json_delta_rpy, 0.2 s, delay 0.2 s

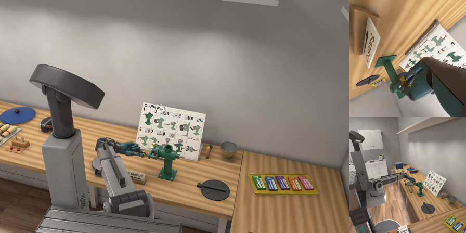R 625 69 150, -16 -99 -1, 85 -13 -50, 7, tips 16 35 122, 24 58 122, 6 57 123, -8 29 64, -17 31 57. Base. Camera -830 -231 1285, 86 8 -51, 12 -99 5

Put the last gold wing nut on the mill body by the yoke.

{"arm": {"position": {"x": 0.6, "y": -3.0, "z": 1.0}, "rotation": {"roll": 0.0, "pitch": 0.0, "yaw": 0.5}, "grip": 0.00}}
